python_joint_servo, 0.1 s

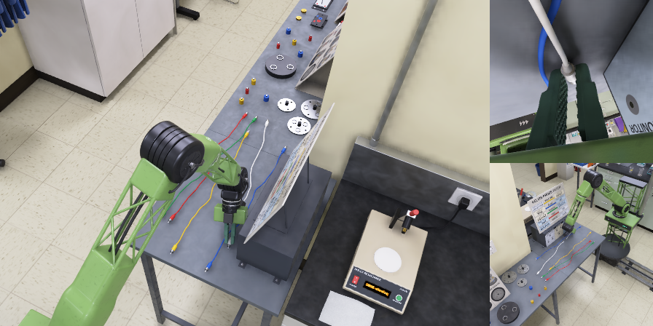R joints 14 43 109 -26 63 -5, 662 -245 5, -58 -26 -78, 23 -96 15, 11. Torso joints 575. Base. Camera -77 -550 1509, 57 21 -79, 41 -91 5
arm.servo_j([0.242, 0.755, 1.896, -0.447, 1.106, -0.095])
arm.gripper.move(0.011)
torso.move(0.575)
base.move(0.000, 0.000, 0.000)

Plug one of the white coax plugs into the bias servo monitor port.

arm.servo_j([0.242, 0.745, 1.900, -0.449, 1.104, -0.103])
arm.gripper.move(0.000)
